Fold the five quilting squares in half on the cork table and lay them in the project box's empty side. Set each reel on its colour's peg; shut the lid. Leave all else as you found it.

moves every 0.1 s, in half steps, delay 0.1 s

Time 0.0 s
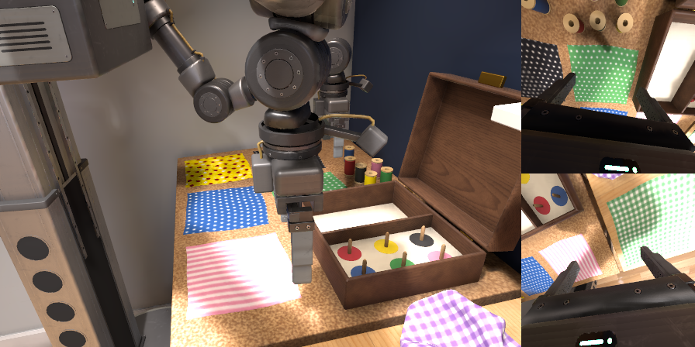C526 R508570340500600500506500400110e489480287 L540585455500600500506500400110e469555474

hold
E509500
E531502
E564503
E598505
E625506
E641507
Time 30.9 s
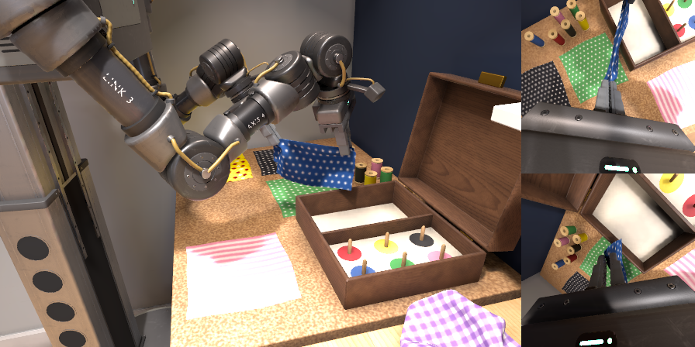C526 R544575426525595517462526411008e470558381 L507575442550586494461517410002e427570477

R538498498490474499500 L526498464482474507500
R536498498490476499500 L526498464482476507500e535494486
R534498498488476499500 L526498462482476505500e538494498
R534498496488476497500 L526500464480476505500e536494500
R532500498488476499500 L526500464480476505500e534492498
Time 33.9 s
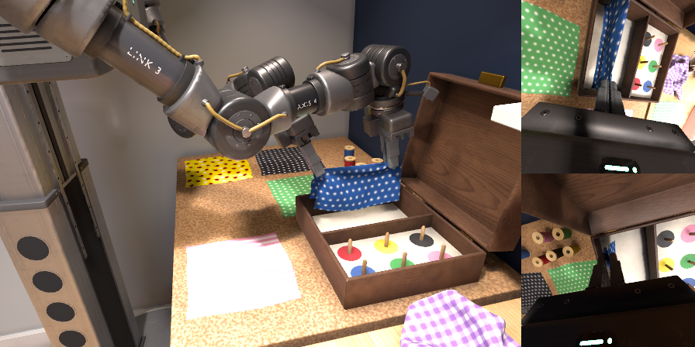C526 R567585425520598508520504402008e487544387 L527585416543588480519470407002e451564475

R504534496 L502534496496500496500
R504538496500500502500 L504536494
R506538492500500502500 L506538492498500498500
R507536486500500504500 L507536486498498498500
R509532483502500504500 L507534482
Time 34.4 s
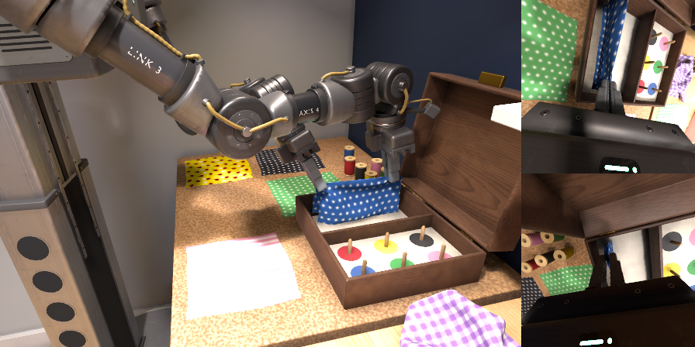C526 R568593423518598508520504402008e488543387 L528593415545587479519468407002e453564481

R507532478 L507532478500500498500
R506530476502500500500 L506530476
R506530474 L506530476502500500500
R506528474 L504528474504500502500
R506528472 L506528472
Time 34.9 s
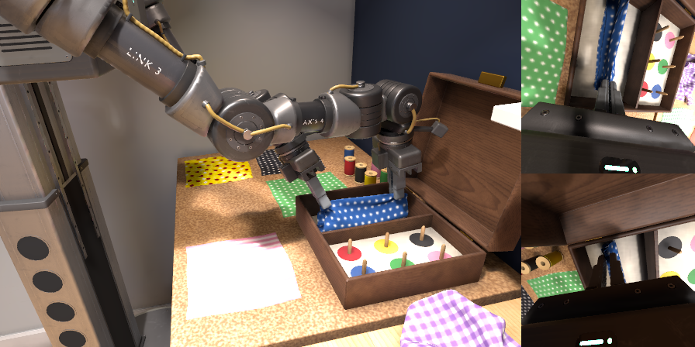C526 R570601417516598509520505402008e489543384 L530602409545587480519469407002e460562482

R506528470 L506526470504502504500
R506528470 L506526470504502504500
R506524472 L504524472506502504500
R504520476 L504522474
R503516480 L503516480504500502500
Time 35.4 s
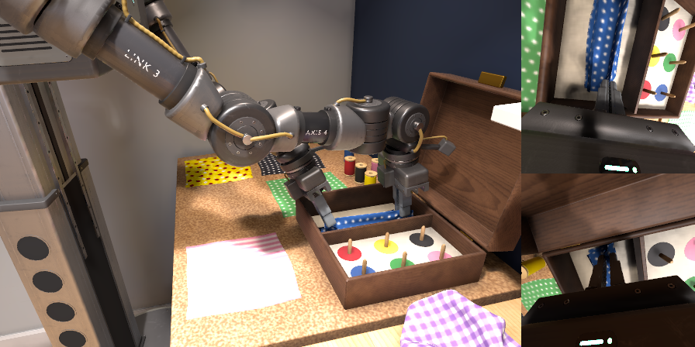C526 R572608411516598509520505402008e490544381 L532608402542589483519473406002e464559475

R503512486 L503512486
R503508490 L501508490
hold
hold
hold
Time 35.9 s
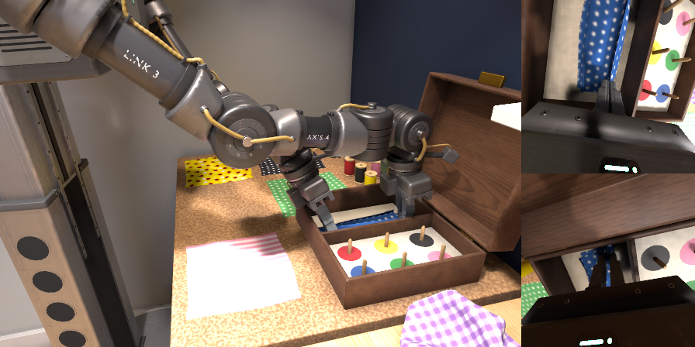C526 R572610408516598509520505402008e490544380 L532610400542589484519474405002e465558473

R500500500500500500505 L500500500500500500508
L500500500
R500500500
R500500500500500500497
hold
R500500500500500500497
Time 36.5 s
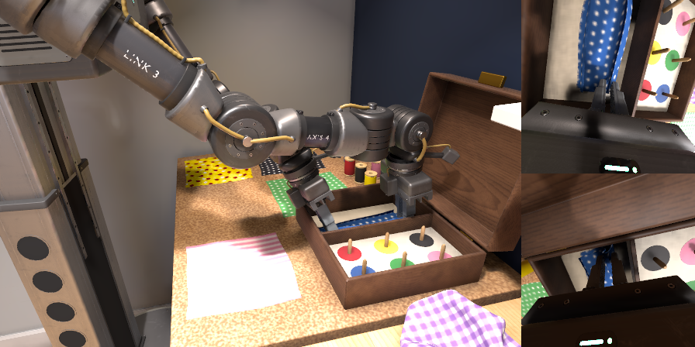C526 R572610408516598509520505402010e490544380 L532610400542589484519474405010e465558473

R500498500
hold
R498500500500500500506 L500500500500500500506
R498500502 L500500502
R500500502500500500508 L500498502500500500508
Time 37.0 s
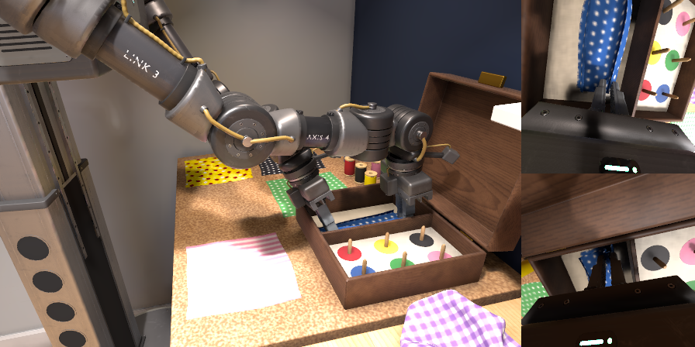C526 R572610408516598509520505402010e490544380 L532610400542589484519474405010e465558473

R500494502 L500494502
R500486500 L500486500
R500476500 L500478500
R500468500500500500504 L498468500500500500504
R498460504 L498458504
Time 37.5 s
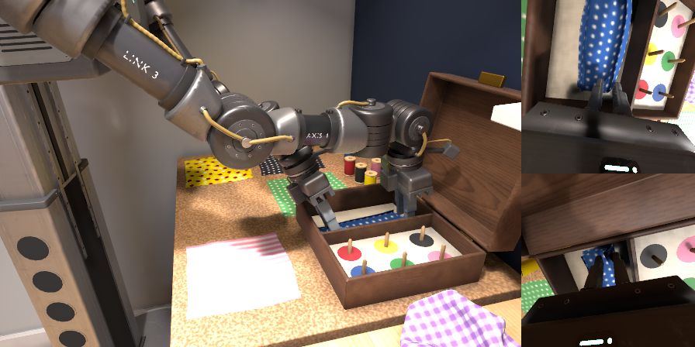C526 R572607409516598509520505402022e490544380 L532607401542589484519474405022e465558473

R498456506 L498454506
R498464506 L498464506
R498476504 L496478506500500498503
R496482504 L494482508
R494476504500500498505 L489476513498498496503
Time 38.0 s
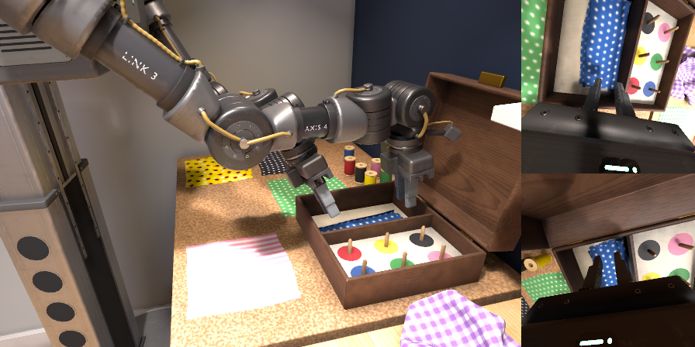C526 R571598410516598509520505402022e489545380 L531598402542589484519474405025e463559473

R490466505500500496500 L485466517496498494500
R490458507500500496507 L483460519497498492500
R490460507500500496500 L483462519497498492500
R492468507 L487468515496498494500
R494480504 L491478511
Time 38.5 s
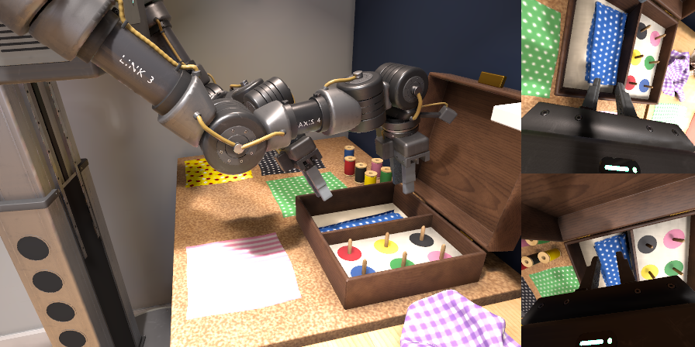C526 R569590411519598509520505402029e487547381 L528590406547586482519470406028e461560478

R498486504 L496484506498500498503
hold
R500496500
R500498500
L500500500
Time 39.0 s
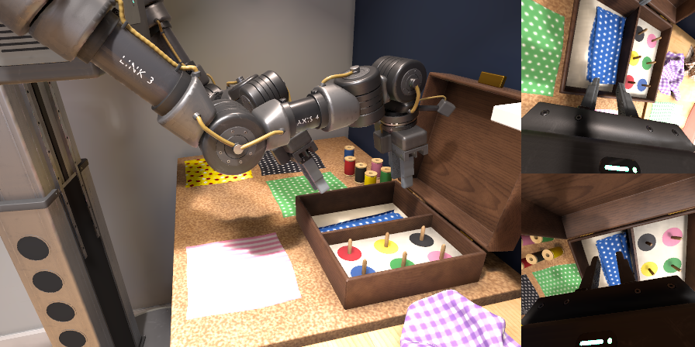C526 R569588412519598509520505402029e486547381 L527588407549585481519469407031e460561480

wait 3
R498500504500502500500 L498500506502502500500
R496500508500506500500 L495500514504506500500
R489500515500512498500 L488500527508512501500
R483500521500518498500 L483500539510518499500
R476500529500526500500 L477500553514524499500
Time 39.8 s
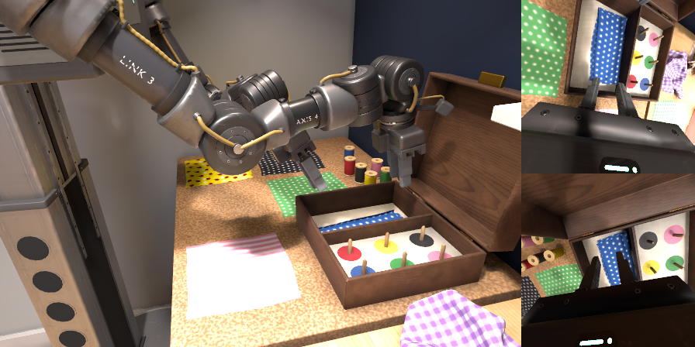C526 R568588414520598508515505401029e485548381 L526588410547586482514472405031e457563482

R472498530500530500500 L474500560516528499500
R468500532500534500500 L472500566518532499500
R466500528500534500500 L472500566520532499500
R466500524502534500500 L472500564520532499500
R467500520502530500500 L474500558520532499500
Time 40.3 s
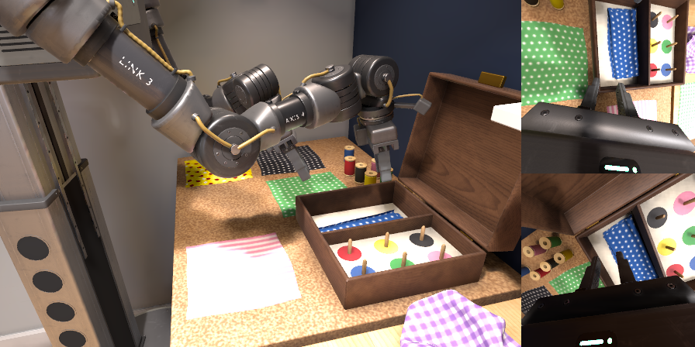C526 R561588420521598503492505400029e482550382 L520588424544588482492484402031e445567483

R477502511502520500500 L483502539512520499500e464508498
Le493504518
R500500500 Le510500531
L502500500500500500500e514498529
Le514498527
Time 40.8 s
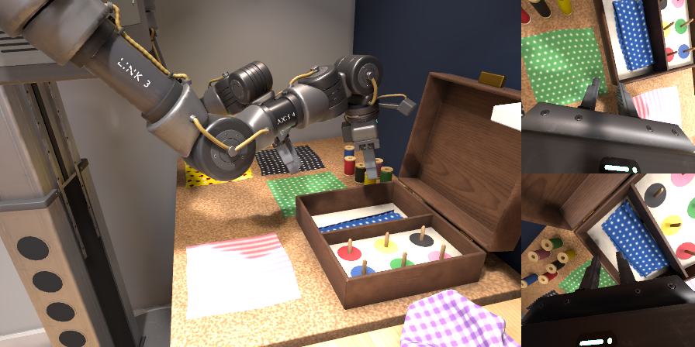C526 R557588423522598501477506403029e481551382 L517588432542589484478493403031e438569485

R494500502500504500503 L496500508504506500500
R480502507502516502500 L486500527510516499500
R467504512502526502500 L479502547518526499500e469504512
R459504513504532500500 L474504558520530499500e461506514
R455502513504532500500 L474504560520532499500
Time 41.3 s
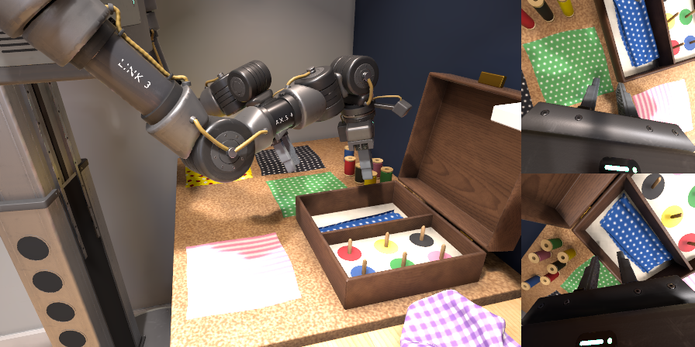C526 R553588424521598500466507406032e479552381 L514588437540590486466500406031e434570489

R453506511506532500500 L474506556520532501500
R451506509504534500500 L474506554520534501500
R451508509504534500500 L477506553516534501500
R449508511504536502500 L479508551512534503500
R445510511504536502500 L479510551510534505500
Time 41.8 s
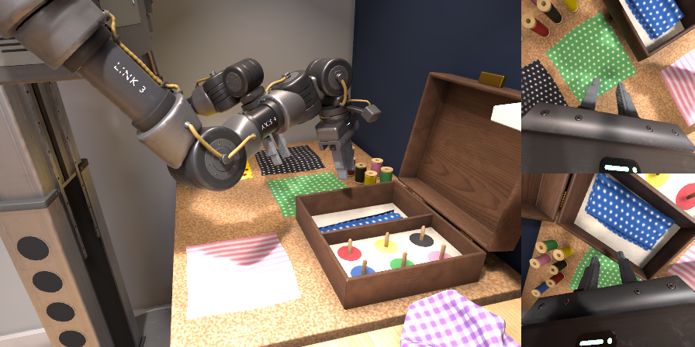C526 R543589426521598498444510418032e476555378 L508589450537592488444512418031e425571487

R443512510502536504500 L481512549508536506500e465496450
R443514508500536504500 L483514545508536506500e475494448
R441516510500538506500 L483518543506536506500e487494453
R439520508500538506500e486510495 L483522541505536508500e498496470
R439524508500536506500 L485524539505536508500e505498490
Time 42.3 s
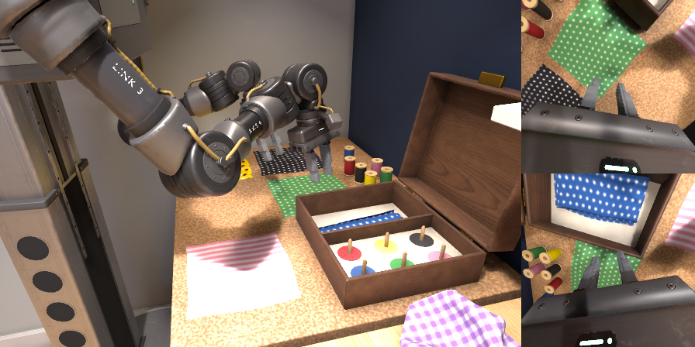C526 R528593429516598493420509441032e473558375 L503593462527595483420512441031e416570472

R439526508499536508500 L486526535507536510500e512500507
R439530508501536508500 L486530531507536510500e513502515
R443536506501536510500 L488536525509534513500
R452540505503532508500 L491540519509530513500
R460542503503526508500 L491542513509526515500
